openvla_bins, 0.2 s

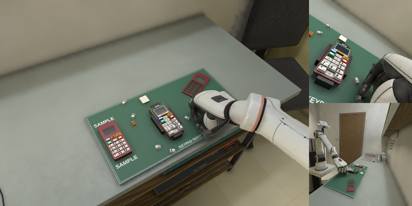R 151 77 824, -8 58 81, -37 -77 52, 0, tips 24 51 155, 25 82 157, 9 62 96, -14 58 86, -31 57 78. Base. Camera 688, 5 -63 -77

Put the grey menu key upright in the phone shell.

128 124 124 128 128 128 1 128 128 128 128 128 128 128 128 128 128 129 127 128 128 128 128 128 128
